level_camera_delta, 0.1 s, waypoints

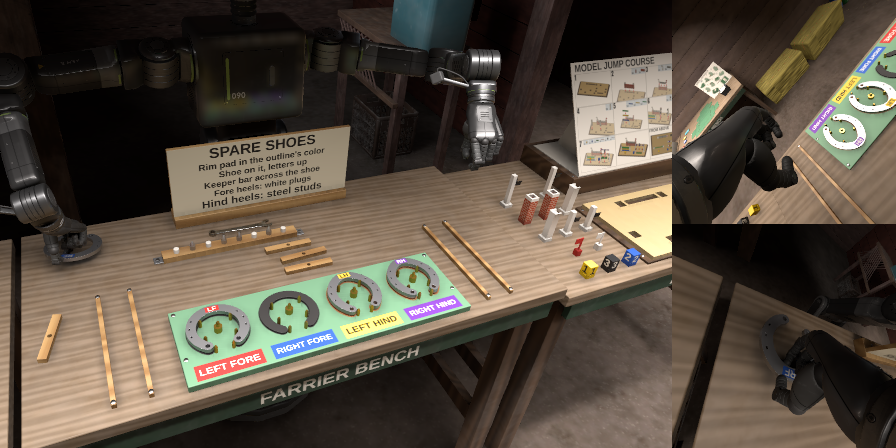R -582 905 1032, 4 98 -18, 1 18 98, 7, tips 18 31 107, 18 62 109, 7 45 63, -10 43 56, -22 42 51. L 348 618 1110, 0 100 0, -7 0 100, 19, tips 17 -23 106, 17 -71 108, 6 -44 74, -10 -40 66, -22 -39 59. Base. Camera 920, 4 59 81, 100 -7 0

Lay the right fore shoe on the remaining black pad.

R498456509478500495493t503525485i506475483m500500500r499501500l501499500 L500499502500499500501t500501501i500500500m500500500r500500499l500500500 B500500500
